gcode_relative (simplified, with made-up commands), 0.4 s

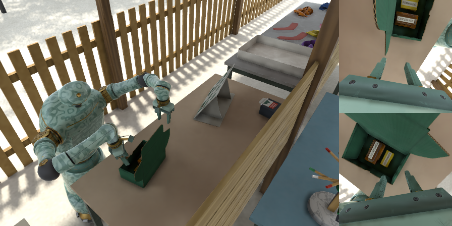R 570 -103 181, 22 15 -96, 68 -73 4, 51. L 630 185 250, 0 0 -100, -100 5 0, 51. Base. Camera 1189 -692 1178, -39 66 -65, 87 49 -3

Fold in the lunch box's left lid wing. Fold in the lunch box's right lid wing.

T1 G91 G1 X-1.1 Y-49.1 Z21.9 A-2.4 B4.3 C14.9 S50.8
T2 G91 G1 X32.6 Y-13.9 Z-1.2 A-7.8 B0.1 C2.4 S50.8
